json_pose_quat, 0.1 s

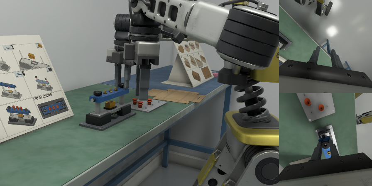R 393 -77 112, 0 0 -100, -88 47 0, 24. L 301 288 167, 0 0 -100, -25 97 0, 36. Base. Camera 255 1020 331, 7 -97 -22, -100 -8 5
{"right": {"position": [0.393, -0.077, 0.112], "rotation": [0.001, 0.516, -0.857, -0.001], "gripper": 0.024}, "left": {"position": [0.301, 0.288, 0.167], "rotation": [0.001, -0.124, 0.992, 0.000], "gripper": 0.036}, "base": [0.000, 0.000, 0.000]}

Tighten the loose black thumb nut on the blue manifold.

{"right": {"rotation": [0.001, 0.382, -0.924, -0.002], "gripper": 0.000}, "left": {"position": [0.301, 0.287, 0.167]}}
